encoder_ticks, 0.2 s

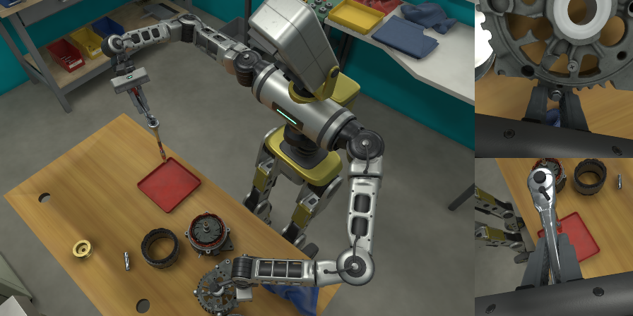R joints 77 91 -64 95 -50 91 -70, 368 -387 379, 11 64 -76, 98 -18 -1, 13. L joints 66 38 -93 86 -108 72 12, 457 192 58, -1 0 -100, -62 -78 1, 14. Torso joints 473. Base. Camera 655 383 1176, -39 -43 -82, -74 68 0
2922,3084,1324,3131,1482,3087,1249,13,2796,2484,994,3023,822,2864,2187,14,473,0,0,2048

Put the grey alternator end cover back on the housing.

2922,3086,1325,3131,1484,3088,1249,0,2846,2519,1021,3095,852,2923,2206,0,473,0,0,2048
